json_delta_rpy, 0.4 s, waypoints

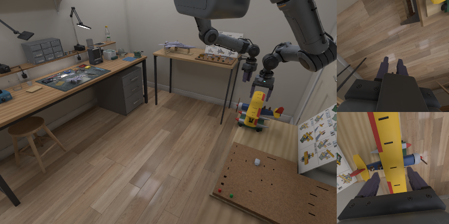R 369 -70 1019, 1 0 -100, -60 80 0, 76. L 533 200 990, 0 0 -100, -100 -5 0, 26. Base. Camera -507 -730 1534, 35 76 -55, 91 -41 1

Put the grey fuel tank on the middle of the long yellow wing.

{"right": {"position": {"x": -59.8, "y": -70.8, "z": 9.0}, "rotation": {"roll": 0.0, "pitch": 0.1, "yaw": 0.0}, "grip": 0.41}, "left": {"position": {"x": -0.2, "y": -0.7, "z": -0.2}}, "base": {"forward": -0.1, "left": -0.1, "turn_left": 0.0}}
